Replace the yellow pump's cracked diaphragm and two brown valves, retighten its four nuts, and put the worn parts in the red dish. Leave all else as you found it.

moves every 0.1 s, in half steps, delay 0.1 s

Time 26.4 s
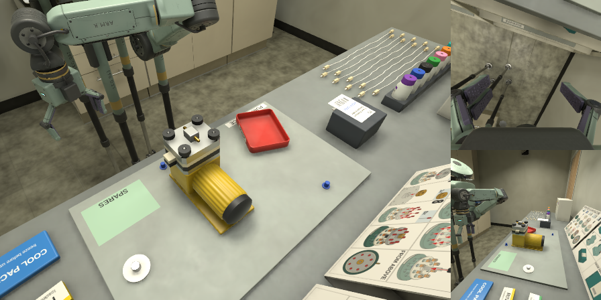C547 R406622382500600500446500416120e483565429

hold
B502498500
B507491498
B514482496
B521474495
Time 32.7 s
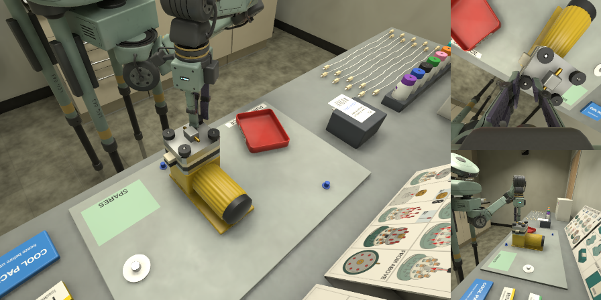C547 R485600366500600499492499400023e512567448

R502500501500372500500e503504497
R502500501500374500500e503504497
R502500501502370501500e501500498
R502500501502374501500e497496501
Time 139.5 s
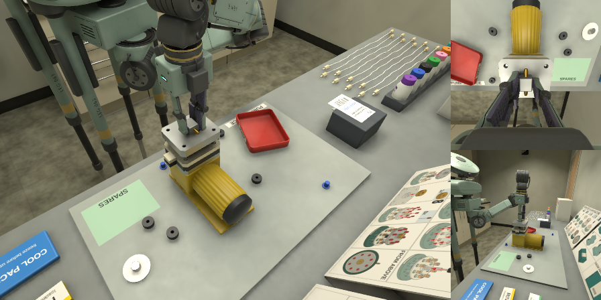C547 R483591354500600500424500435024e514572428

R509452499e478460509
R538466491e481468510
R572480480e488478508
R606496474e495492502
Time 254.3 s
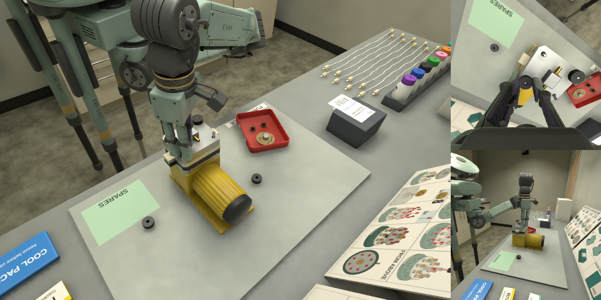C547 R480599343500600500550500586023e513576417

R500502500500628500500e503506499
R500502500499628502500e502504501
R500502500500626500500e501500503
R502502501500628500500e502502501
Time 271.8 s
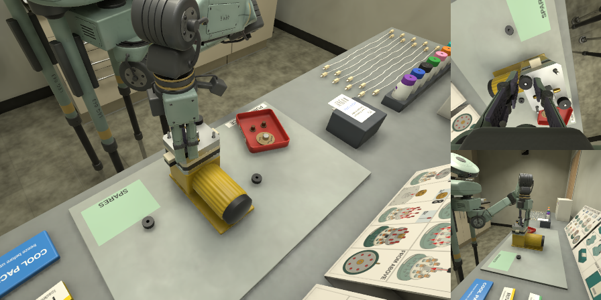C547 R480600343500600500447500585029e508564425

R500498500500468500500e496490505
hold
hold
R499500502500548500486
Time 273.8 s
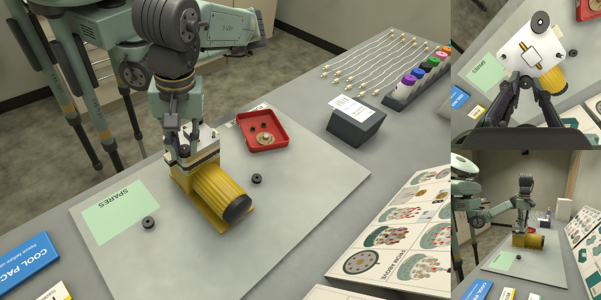C547 R480599342500600499600500495023e513576418

hold
hold
hold
R502500501500502500500
R501500503502512501500
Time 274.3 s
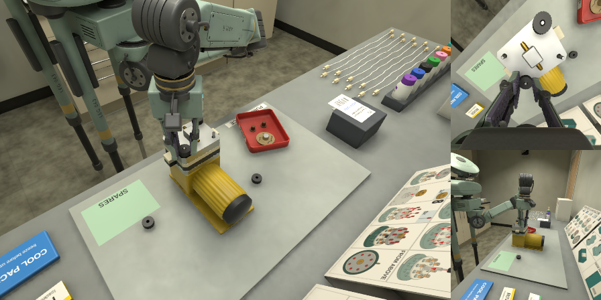C547 R480599342500600499600500504023e513576418

R501500503502524501500
R501500503502534501500e500500500
R501500503502534501500e495486507
R501500503500526500500
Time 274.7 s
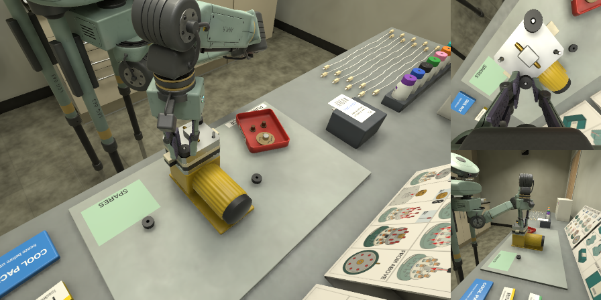C547 R480599342500600500599500485023e513576418

R501500503500518500500
R501500503500514500500
R501500503502514501500
R501500503502514501500
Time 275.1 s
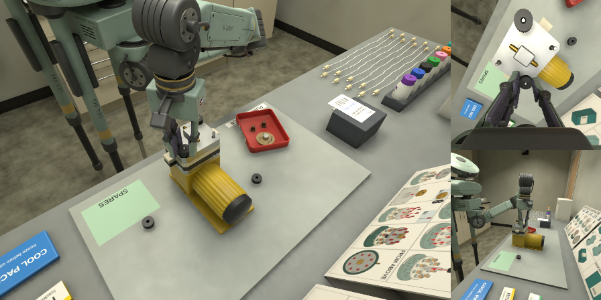C547 R480599342500600500597500475023e513576418

R501500503502514501500
R501500503500514500500
R501500503500514500500
R501500503501514498500
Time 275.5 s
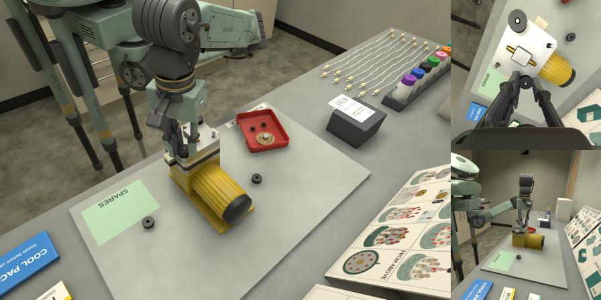C547 R480599342500600499594500467023e514577417

R501500503503512499500
R501500503503512499500
R501500503500514500500
R501500503500514500500e500500500
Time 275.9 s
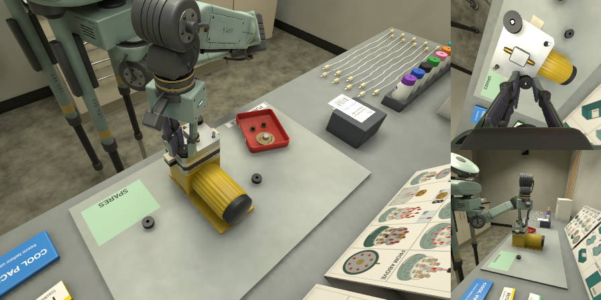C547 R480599342500600500592500460023e514577417

R503500503500514500500e498494506
R503500503503514499500
R500500500500496500500e501502498
hold
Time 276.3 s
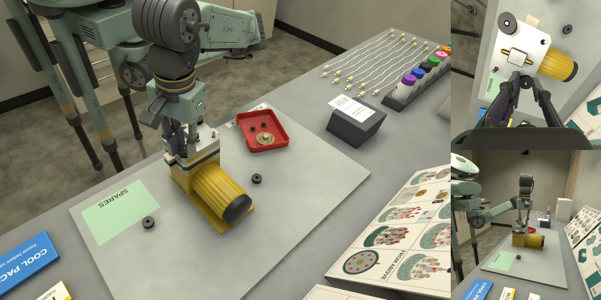C547 R480599342500600500590500456023e514577417

hold
hold
hold
R500500500500498500510
R500500500500498500507
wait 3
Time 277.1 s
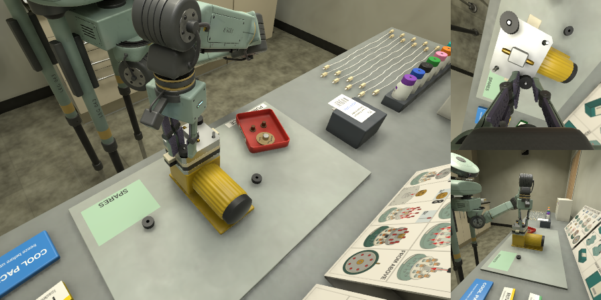C547 R480599342499600499591500458023e514577417

hold
R500500500500500500500
hold
R500490500
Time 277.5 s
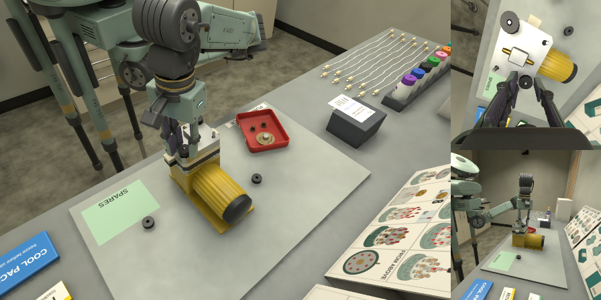C547 R480599342499600499591500458030e514577417

R500468500
R495452496
R485450488
R472470472
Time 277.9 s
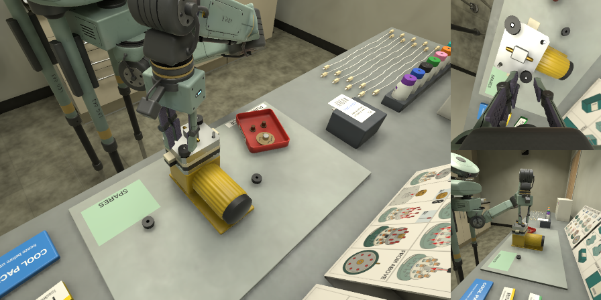C547 R479592341499600499591500458030e511573415

R454500453
R439532441500482500500
R436556437501446498500
R441574441501414498510
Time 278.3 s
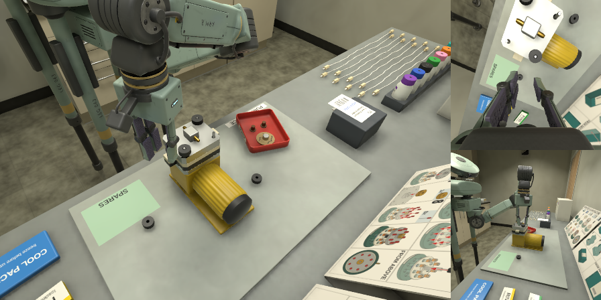C547 R468596331500600500596500473030e505571405

R452588452500400500500e489510468
R463602463497394501500e502528473
R474612473498392499500e510538478
R485608484498400499500e517548483
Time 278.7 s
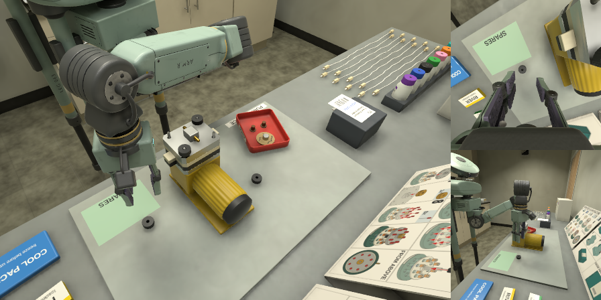C547 R460616322500600500590499543040e504574399

R490592492500414500500e516540491
R497568497499438502500
R500532500499470502500
R499510502498492499500
